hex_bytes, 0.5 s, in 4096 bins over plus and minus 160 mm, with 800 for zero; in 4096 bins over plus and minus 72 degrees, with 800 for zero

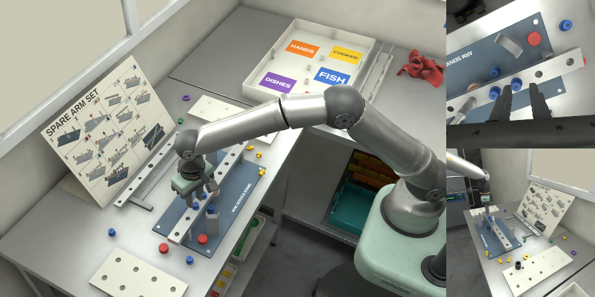R -77 976 716, 0 100 0, -72 0 -69, 25. Camera 1089, 0 73 68, 100 0 0

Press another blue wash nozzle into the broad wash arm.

B57BBA7F67F97FD9D5BE8
